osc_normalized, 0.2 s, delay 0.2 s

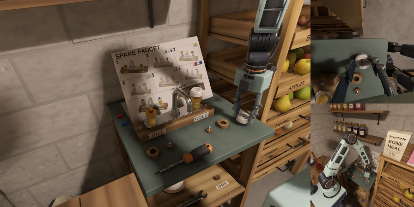R 396 -156 42, 1 0 -100, -97 -23 -1, 47. Base. Camera 24 357 474, 78 -32 -54, -43 -90 -8

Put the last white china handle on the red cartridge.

[0.075, 0.157, 0.225, 0.006, 0.006, 0.050, 0.46, 0.000, 0.000, 0.000]
